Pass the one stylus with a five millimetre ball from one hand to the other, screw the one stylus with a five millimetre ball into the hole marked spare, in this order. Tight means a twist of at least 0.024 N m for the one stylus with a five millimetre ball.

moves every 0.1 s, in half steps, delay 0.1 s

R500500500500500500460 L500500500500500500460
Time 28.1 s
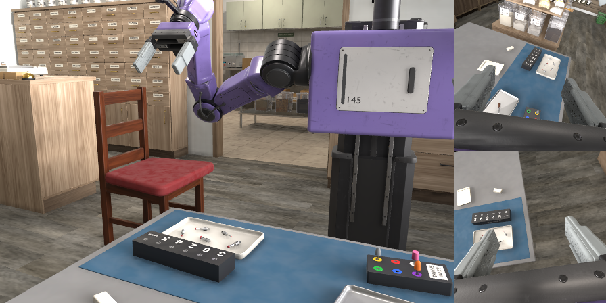C513 R460507480465566434411499546094e486536568 L578511385408535517518501598094e684466434

R502502493502500496460 L490508503499498498460
R506504485504500489460 L476522508495494496460
R511508471507500482468 L452544517492490493474
R515512461510502477500 L430564524488486491500
R520516451512502470500 L412578530487482490500
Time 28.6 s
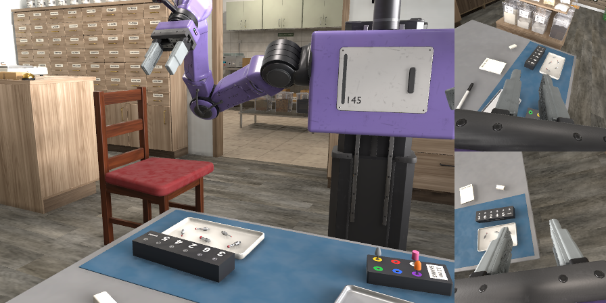C513 R462508476471572437411505546054e481532566 L571517388408538511513504599028e681466432

R527522444513502465500 L403588535484480489500
R535526437512502460500 L399592540484478489500
R541530435512502460500 L399592546484478492500
R544532436512504460500 L401590552485478494500
R546536439512504460500 L403588555489476496500
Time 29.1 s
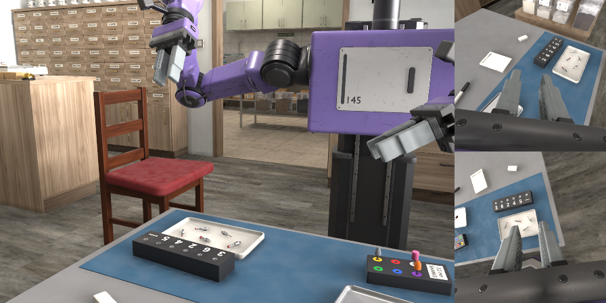C513 R469514462493583445417525550027e472522557 L548537397411545492499515599028e669475422

R549538442511506459500 L404586559493474498500e443642446
R551538445511506459500 L405584561494472499500
R552540450511508459500 L405580563500470500500
R552540452511508459500 L406580568504464499500
R550540456512510460500 L408580571512460496500
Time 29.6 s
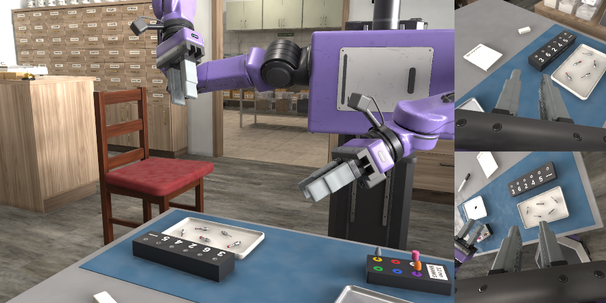C513 R479522451515587453429542557027e467517550 L529555409415547475481518597028e656499414

R549538462513510462500 L411582574518456494500
R544534469511510466500 L417578572524456489500
R539528472510510470500 L427574569530458487500
R531522478506508475500 L443560560529464485500
R525516483505506481500 L459548545524472489500
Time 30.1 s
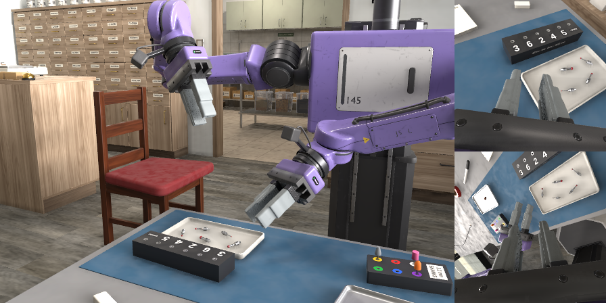C513 R489530443535585460447553566027e465511545 L510572424430558459452505588028e626514419

R515510491503504488500 L475528527515482493500
R509504495 L490514513
hold
hold
hold
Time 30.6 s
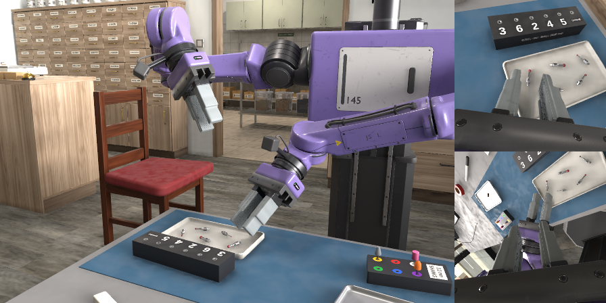C513 R492532442540583461453555569027e464510544 L506577429437565457443500582028e615517424

L497500500500500500496
L492508496
L488514491
L487520490
L487520490
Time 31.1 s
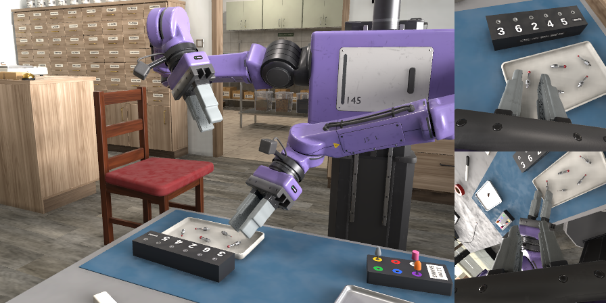C513 R492532442540583461452555569027e464510544 L504579428437565457443500582024e615518425

L492518493
L495516496
hold
hold
hold
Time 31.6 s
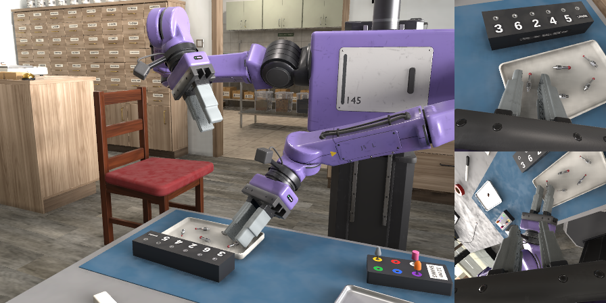C513 R492532442540583461452555569027e464510544 L502583427437565457444500583024e613521427

L502500499500500500476
hold
hold
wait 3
R511508491504502492500 L505482504
R523518484508506481500 L511462507
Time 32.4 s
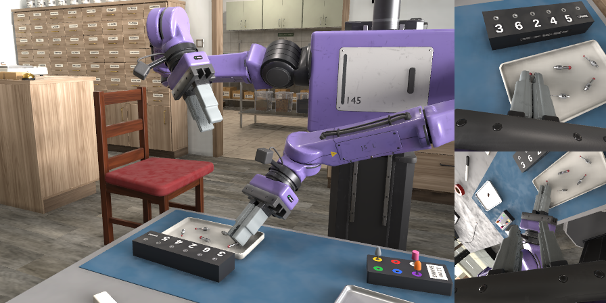C513 R492532442540583461452555569027e464510544 L503583427437565457444500583006e613521427

R537530476514510469500 L520440510494506499500
R546538472518516461500 L531432507486514498500
R552542470521520456500 L546428504475528494500
R555544470524520453500 L559430505464538493500
R561546471524520456500 L568432503458546492500
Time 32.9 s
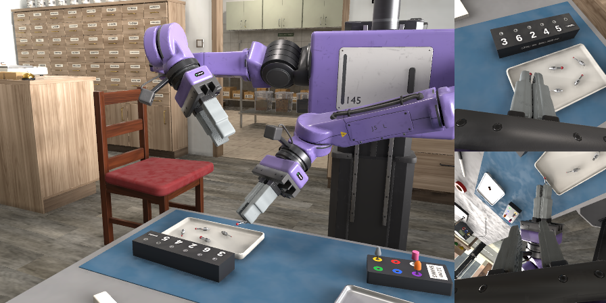C513 R500538437555576466472556578027e463505539 L508571428435562457450507586006e619512422

R565548470521518461500 L571436503455548491500
R565546473514512472500 L568440503457546490500
R560542476 L564444504460544491500
R548532483501504494500 L552454502469536493500
R535524490 L538466501478526494500
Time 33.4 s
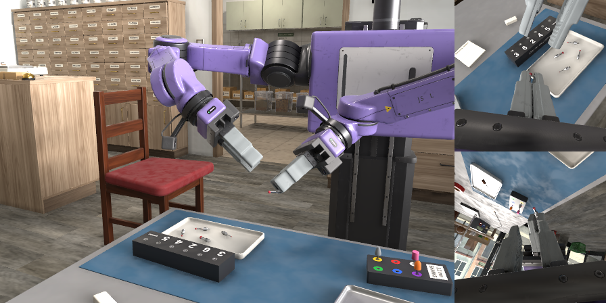C513 R515549430570564469495548588027e462497527 L524555429424554464486541590006e638493416

R520512497 L521482501488514497500
R509506498500500500500
L500498500497502500500
R500500500
L502500499
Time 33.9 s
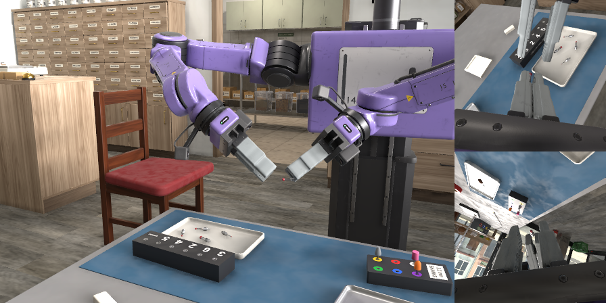C513 R518552429570564468495548588027e462497526 L528552429422552467495548588006e642490416

R503500500
R515510496
R528518491
R534522489
R533518490 L500500500
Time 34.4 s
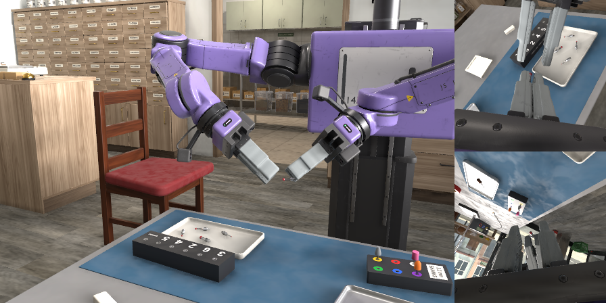C513 R520553428570564468495548588027e462496524 L528552429421552467495548587006e642490416

R526512495
R522504498
R513500500
hold
hold
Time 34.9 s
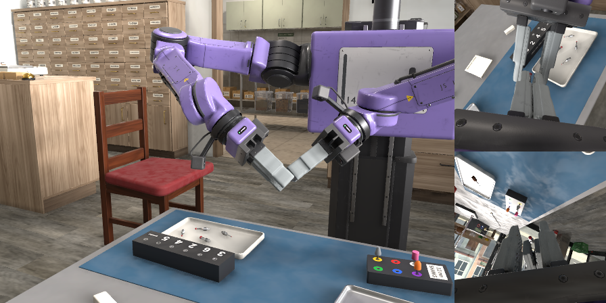C513 R526556427570564468495548588027e462494520 L528552429421552467495548587006e642490416

hold
R501500502500500500474
hold
hold
R500500500
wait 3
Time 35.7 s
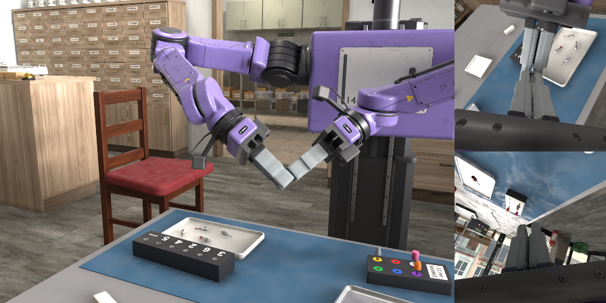C513 R526556427570564468495548587006e462495520 L528552429421552467495548587006e642490416

hold
hold
hold
L500500500500500500522
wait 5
R477496500 L508498501500500500540
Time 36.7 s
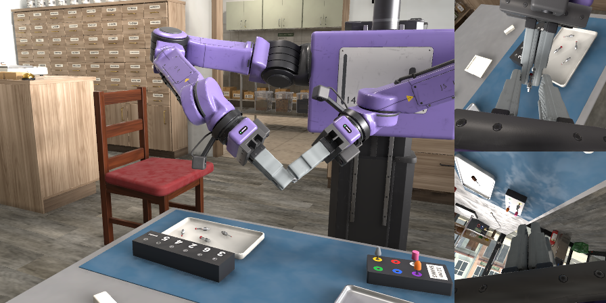C513 R526556427570564468495548588006e462494520 L528552429421552467495548587028e642490416

R453496501497498502500 L517496502500500500540
R427500501483494513500 L525494503500500500525
R416508502467488526500 L531494504501502502500
R413514502455482537500 L532494493508504504500
R417518501451478545500 L529492482516510508500
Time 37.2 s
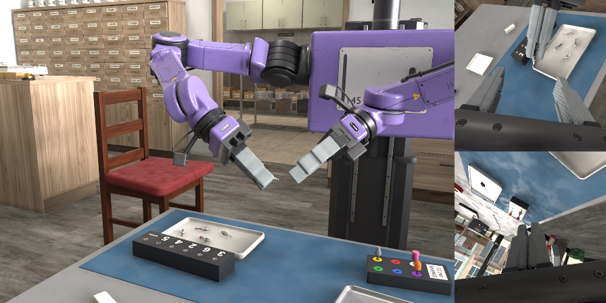C513 R516556427566566464489556582006e462498526 L532551430421552467495548587070e645489416

R420518501452476550500 L517494469521514511500
R422518500452476552500 L506496462523518513500
R421518503456476554500 L499496460525518513500
R421520503457476556500 L498496458527518515500
R422520504461476558500 L498496458527518515500
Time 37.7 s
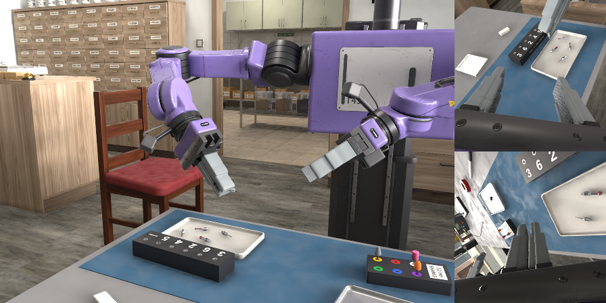C513 R497560428549571449452570553006e463506538 L535550424415549483502534594070e659494415

R425518505463474559500 L498496458527518515500
R425518505467474561500 L498496458527520515500
R425520505468474563500 L497494460527518515500
R425522505472476565500 L497494460524518514500
R428522508475476565500 L497496464523516513500
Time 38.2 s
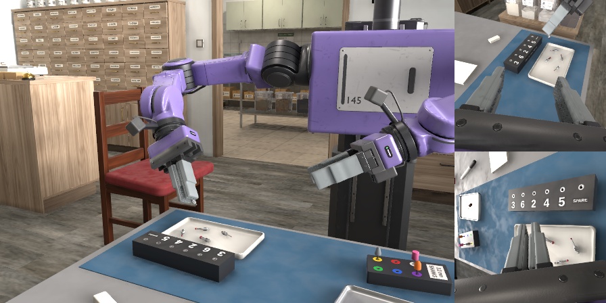C513 R480564429527572436416550521006e466514547 L535549414409540505512515598070e662493415

R432520507479478564500 L498496468519514511500
R438520508483480559500 L499498476517512509500
R451516505488484547500 L500498480512510506500
R465512504493490533500 L499500486509508505500
R481506502 L501500492
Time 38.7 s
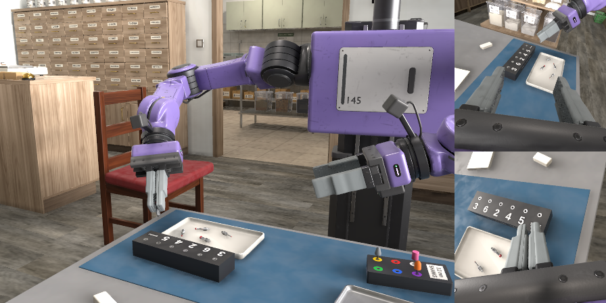C513 R465569430505568427400505499006e469518553 L534549407407531521523501597070e657493415

R493502501498498507500
hold
hold
hold
R500502490
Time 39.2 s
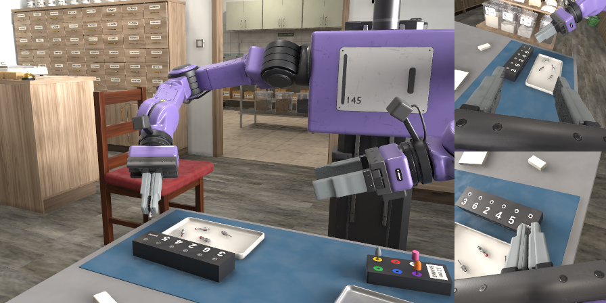C513 R463570430502567426400500497006e469518553 L534549406407529523524500597070e657493415

R500504477
R501508462
R502510450
R501510449
R500508454
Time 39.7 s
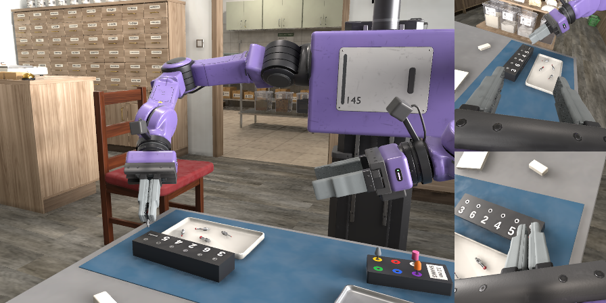C513 R463571422502568426400500497006e464511543 L534549406407529523524500597070e657493415

R501508469
R501510482
R501510492
R500510497
R500510500
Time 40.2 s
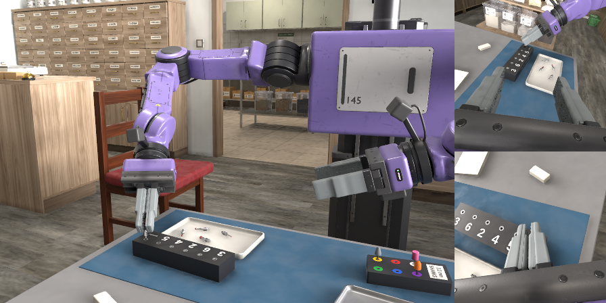C513 R463573417502567426400500497006e462506537 L534549406407529523524500597070e657493415

R500508500501502502500
R500504500501516502500
R498506501502530499500
R497504500502542499500
R496504501500544497500
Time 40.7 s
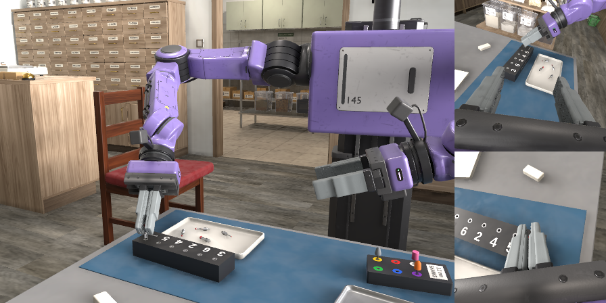C513 R463574417493568427400499509006e462505536 L534549407407529523524500597070e657493415

R496504501500546497500
R496504501499546498500
R497504502499546498500
R497504502499544498500
R497504502500544497500
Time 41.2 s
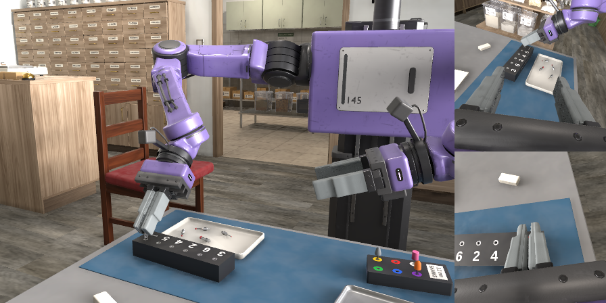C513 R462574418468567433410499543006e461502529 L534549406407529523524500597070e657493415

R497504502502542499500
R498504501502530499500
hold
hold
R500504500499502498500
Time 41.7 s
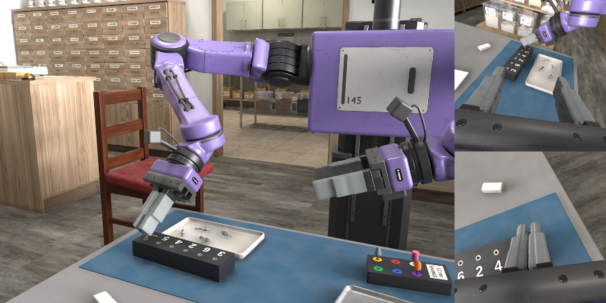C513 R462574418454567442422500562006e462498520 L534549407407529523524500597070e657493415

hold
hold
hold
R500504500502500499510
R500504500502500499507
hold
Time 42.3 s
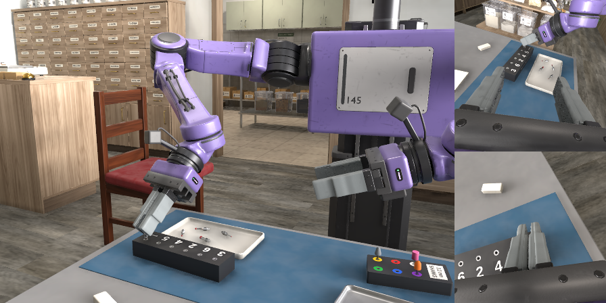C513 R462575418454568443422500563015e462498519 L534549407407529523524500597070e657493415

hold
hold
hold
hold
hold
hold
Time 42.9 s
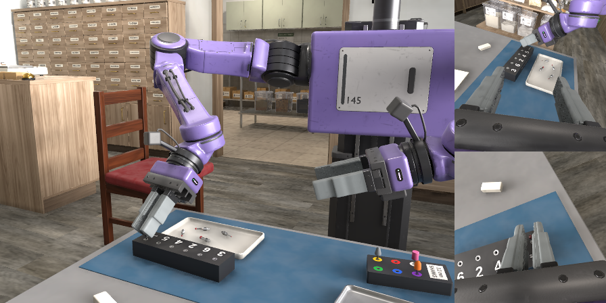C513 R462575418454568443422500563013e462498519 L534549406407529523524500597070e657493415

hold
R500500503
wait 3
R505504516
R507506525
R490506503
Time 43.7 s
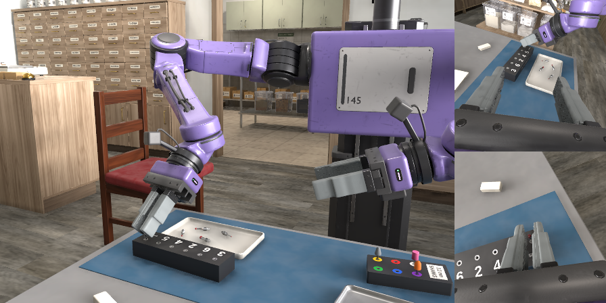C513 R462575420454568443422500563013e461499522 L534549406407529523524500597070e657493415

R472504471
R474502457
R494506469
R525502506
R542498538
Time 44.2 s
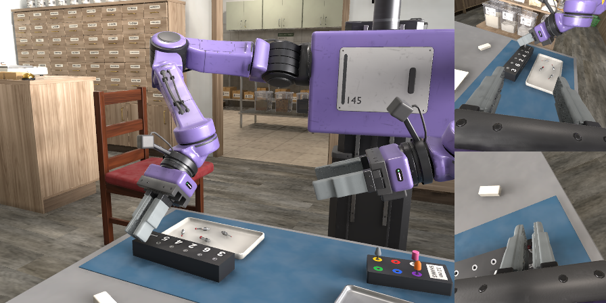C513 R459576415454568443422500563013e462498517 L534549406407529523524500597070e657493415

R528496546
R503498530 L501498502
R471500492
R458502462
R472500454
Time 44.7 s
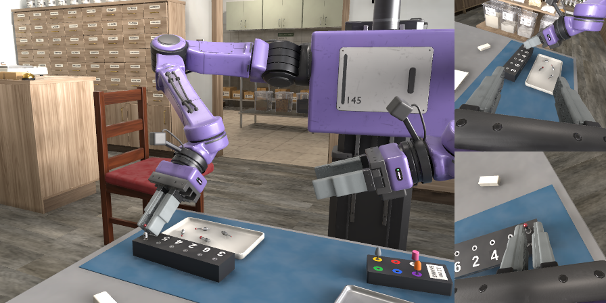C513 R463576421454568443422500562014e461499522 L534548407407529523524500597070e657493415

R494502469
R525500506
R539498538 L501500502
R528498546
R503498530
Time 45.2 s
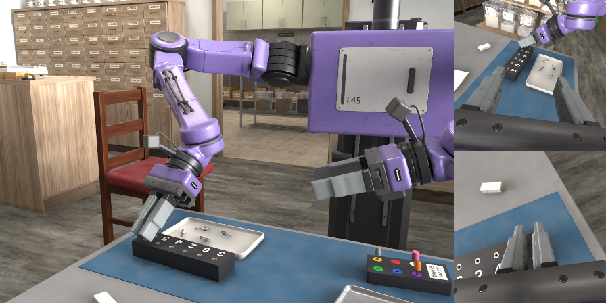C513 R462576418454568443422500563013e462498518 L534549406407529523524500597070e656493415

R472502494 L500500500
R458502462
R472500454 L499500498
R494502469
R525500506
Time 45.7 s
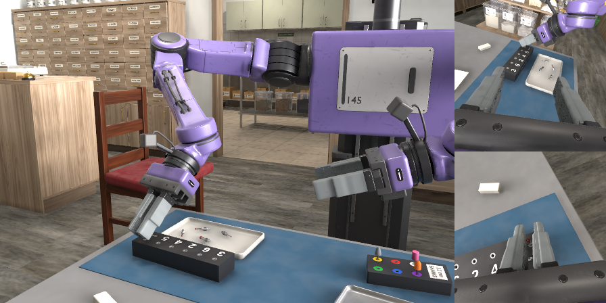C513 R459576416454568443422500562013e462498518 L534549406407529523524500597070e657493415

R541498537
R527498545
R503498530
R472500494
R459500461
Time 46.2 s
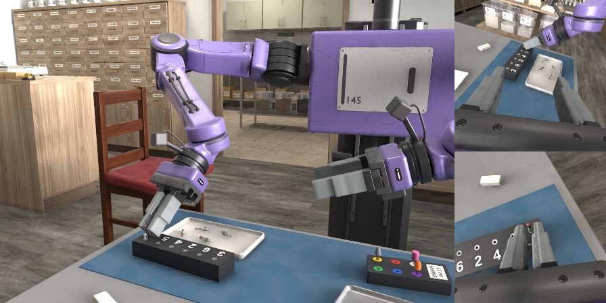C513 R464576421454568443422500563013e461499521 L534548407407529523524500597070e657493415

R472500454
R494502469e503496468
R526502508
R541498539
R528498546
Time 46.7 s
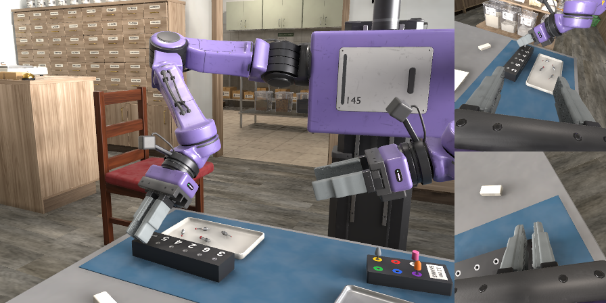C513 R461576416454568443422500563013e462498518 L534549406407529523524500597070e656493415

R503498530
R471500492
R459502461
R472500454
R495502471
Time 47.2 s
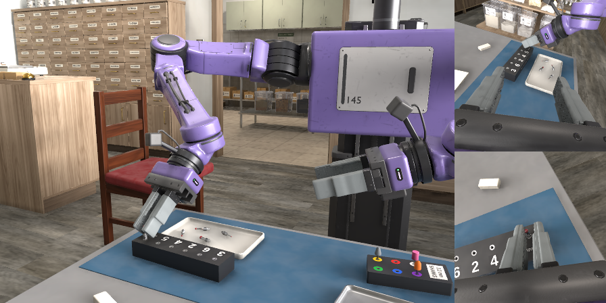C513 R461576419454568442422500562014e461499520 L534548407407529523524500597070e657493415

R526500508
R539498538
R527498545
R503500530
R471500492
